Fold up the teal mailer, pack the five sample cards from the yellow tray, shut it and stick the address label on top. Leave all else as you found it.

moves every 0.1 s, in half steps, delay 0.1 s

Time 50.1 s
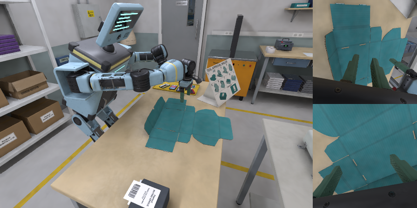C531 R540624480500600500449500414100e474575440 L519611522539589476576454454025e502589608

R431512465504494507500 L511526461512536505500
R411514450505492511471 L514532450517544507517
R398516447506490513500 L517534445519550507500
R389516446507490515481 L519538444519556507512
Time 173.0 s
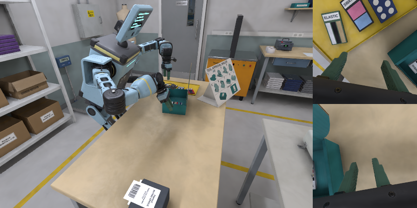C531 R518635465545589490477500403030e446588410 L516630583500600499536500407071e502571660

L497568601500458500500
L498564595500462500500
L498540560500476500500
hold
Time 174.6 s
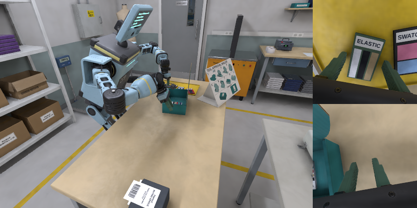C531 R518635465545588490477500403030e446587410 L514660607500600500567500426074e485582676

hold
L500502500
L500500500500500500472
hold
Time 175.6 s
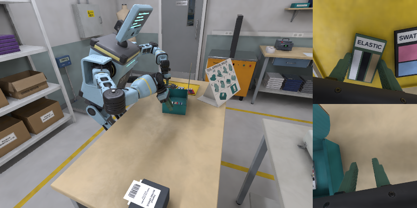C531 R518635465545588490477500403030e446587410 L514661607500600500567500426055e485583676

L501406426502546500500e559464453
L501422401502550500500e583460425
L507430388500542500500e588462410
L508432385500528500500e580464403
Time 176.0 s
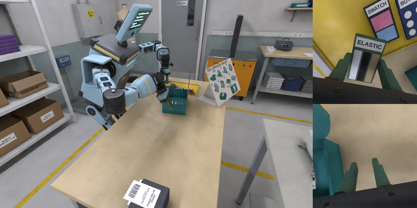C531 R518635465546588490477500403030e446587410 L514642592500600500540500409055e497576666

L508432387500522500500e569460400
L508432385498522500500e558456396
L508434385498522500500e546460391
L510438387500522500500e538466390
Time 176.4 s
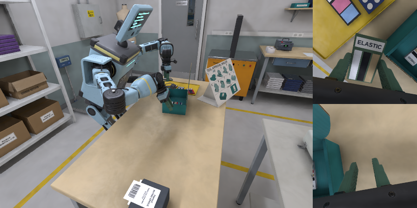C531 R518635465545588490477500403030e446587410 L516627567500600500522500402055e512567644

L521472386500526500500e533486386
L532510384498532500500e528504384
L541546388498534500500
L544570397498534499500
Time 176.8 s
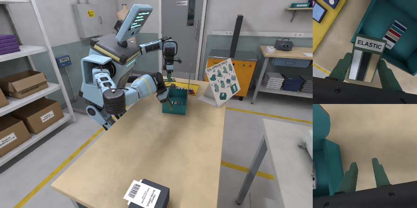C531 R518635465546588490477500403030e446587410 L520621542500600501502501400055e519563619

L540588415498530499500
L532602435500524498500
L520620464500514498500
L508626490
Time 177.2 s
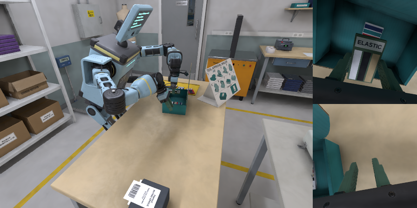C531 R518635465545588490477500403030e446587410 L528638523499600501480501402055e521575599

L502592501
L501548504
L500520502
L500512502500500500513
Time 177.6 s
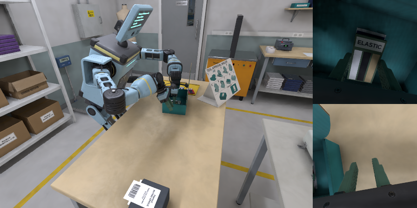C531 R518635465545588490477500403030e446587410 L529657521500600500477500403055e521585596

L500506502
hold
hold
hold
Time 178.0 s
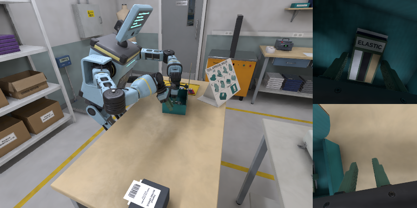C531 R518635465545588490477500403030e446587410 L529659521500600500477500403068e521586596

hold
L500446500e503464503
L499394504498500500503e504434516
L493376522
L484392547500502500507
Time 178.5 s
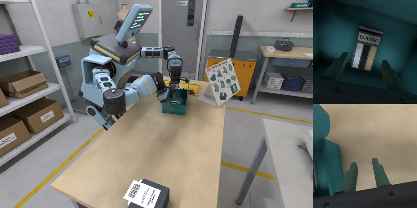C531 R518635465546588490477500403030e446587410 L529644522500600499477499403071e521579598

L475414576502504500500
L468432600502506500506
L464442609
L471450612500504502507
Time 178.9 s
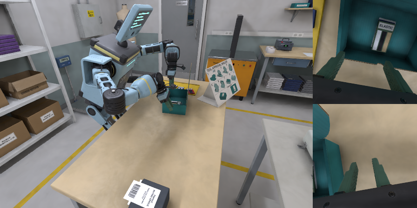C531 R518635465545588490477500403030e446587410 L523626539501600500475500403081e521568614

L497478612500506502500e472492607
L526514609500508502508e466508602
L548542602502508501500
L563556592502506500507
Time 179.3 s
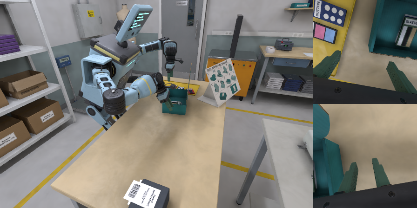C531 R518635465545588490477500403030e446588409 L524624563500600499470499405096e515566638

L573566582500506500500
L575572573500506500507
L576576569500506500500
L572572561501506498500
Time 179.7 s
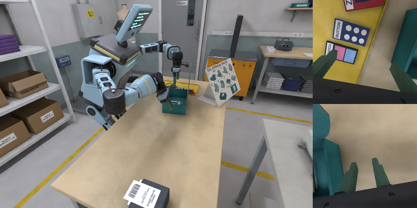C531 R518635465546588490477500403030e446587410 L540639580499600499465499406110e509575650

L546544539501504498500
L515516513
Le500492500
hold
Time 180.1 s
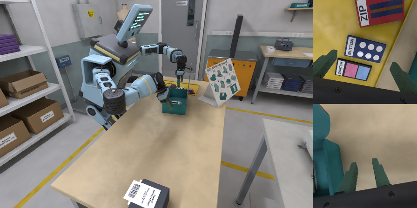C531 R518635465545588490477500403030e446587410 L548647587500600500463500407110e508580653

hold
hold
hold
L503520497500502500500
L505540497500504500500
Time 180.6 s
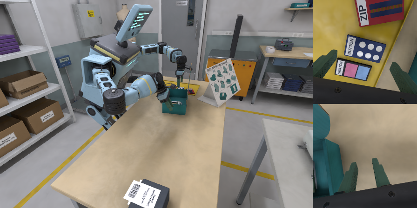C531 R518635465545588490477500403030e446587410 L548647587500600500463500407110e508579653

L504552499
L502548500498502500500
L500538500
L500524500500500500500
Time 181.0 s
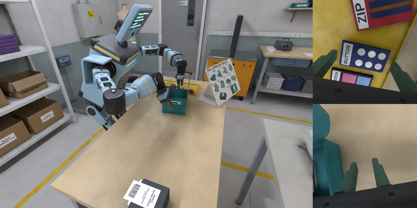C531 R518635465545588490477500403030e446587410 L548658587500600500461499408110e509583651

L500514500
L500510500
L500510500502500500481
hold
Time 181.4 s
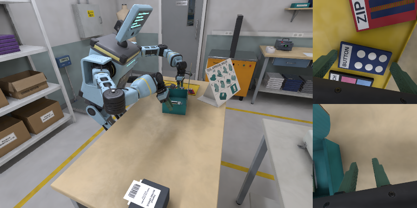C531 R518635465546588490477500403030e446587410 L548659587500600499461499408110e509585651

hold
hold
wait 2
L488462494504498499500
L474416484
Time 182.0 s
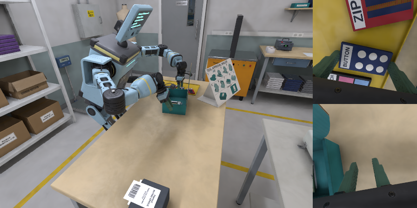C531 R518635465546588490477500403030e446588410 L548659586500600498460498408099e509585651

L454398463502498500500e503452495
L437410449500496502500e506456490
L431416442500496502500e510458481
L429418443500494502500
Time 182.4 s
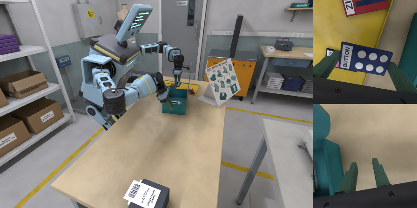C531 R518635465546588490477500403030e446587410 L539641579500600500463500407099e509576650

L432416440500494500500
L440422436500492500500
L462442418500490502500
L487472400500490502500e535476405
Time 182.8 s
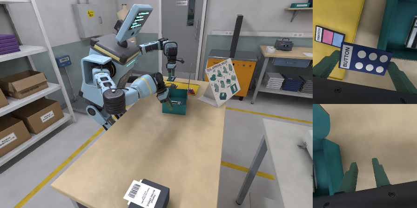C531 R518635465545588490477500403030e446587410 L525623566501600500468500405099e513568643

L507510389500490502500e533490394
L517540389
L520554393498496500500
L522556394498496499500
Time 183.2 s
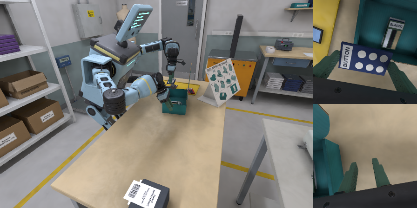C531 R518635465545589490477500403030e446587410 L525624543499600501474501403099e519566620

L519568405498496499500
L515586423498496499500
L510604456
L505610486
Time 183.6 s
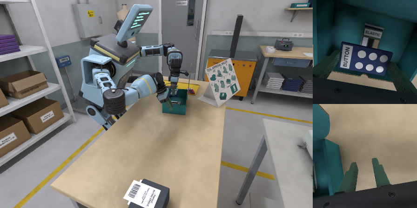C531 R518635465545588490477500403030e446587410 L528638523500600500477500403099e521575600

L502582501e499540496
L500546502e500518498
L500520500500500500500
L500512500500500500511
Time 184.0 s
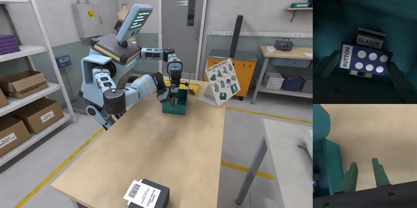C531 R518635465545588490477500403030e446587410 L529655521500600499477499403099e521583597

hold
hold
hold
hold
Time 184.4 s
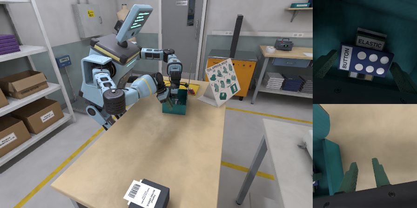C531 R518635465545588490477500403030e446588410 L529657521500600499477500403110e521584597

hold
L500444502
L498392509502498501500
L490382535502488500500
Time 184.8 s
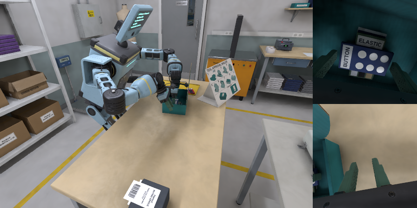C531 R518635465545589490477500403030e446588410 L529653521500600499477499403110e521582597

L479404567500478500494
L473424595500470502500
L468442610500464502496e486456608
L466450617502462501500
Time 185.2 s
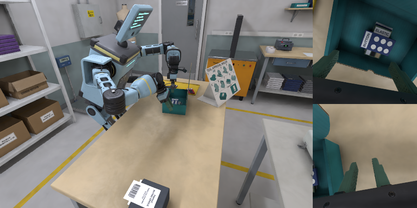C531 R518635465546588490477500403030e446588409 L525631534500600500492500400104e521570611

L466456617502458501493
L484482615500448502500
L505514610500436502492
L527548596502426501500
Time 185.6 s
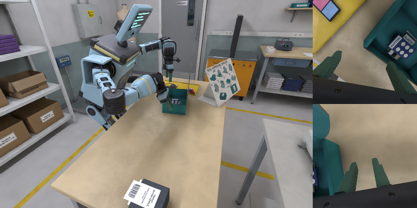C531 R518635465546588490477500403030e446587410 L519622559500600499524499403093e515565636

L543570586502424501494e467532569
L548574589500428502500e462532566
L548566598500434500494e455532570
L545562604500438500500e453530562
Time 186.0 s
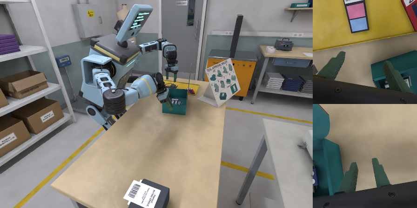C531 R518635465545588490477500403030e446587410 L527635579499600499572500430079e507572654

L542558599500444500500
L527534562502466500500
L509512521502488500500
hold
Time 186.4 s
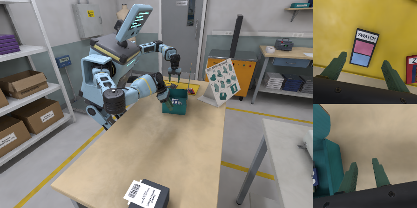C531 R518635465546588490477500403030e446587410 L535647599499600499593500462073e498577665

hold
hold
hold
L496520501500504500500
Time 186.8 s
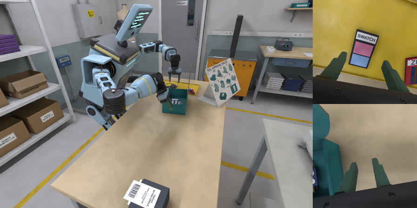C531 R518635465545588490477500403030e446587410 L536647599500600500593500463073e498577665

L492542500500508500500
L492552500
L496548499
L498538500
